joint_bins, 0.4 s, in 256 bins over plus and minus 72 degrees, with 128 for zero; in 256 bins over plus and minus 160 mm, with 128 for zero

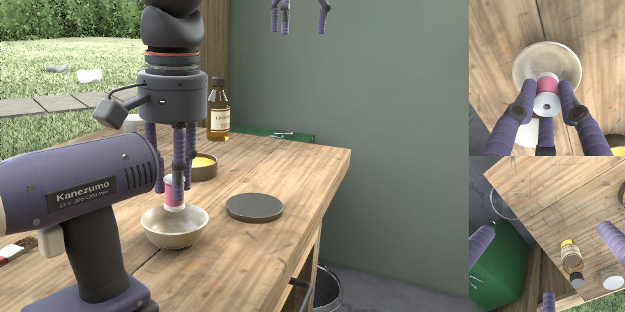R joints -3 45 -4 78 -22 64 14, 639 -191 1059, 0 0 -100, 0 100 0, 102. L joints 6 55 9 65 -26 51 -65, 663 235 883, 1 0 -100, 97 25 1, 26. Torso joints 279. Camera 396 662 1098, 37 -87 -33, -91 -40 3

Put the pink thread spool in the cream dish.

128 128 128 128 128 128 128 255 129 132 129 126 127 125 128 46 128
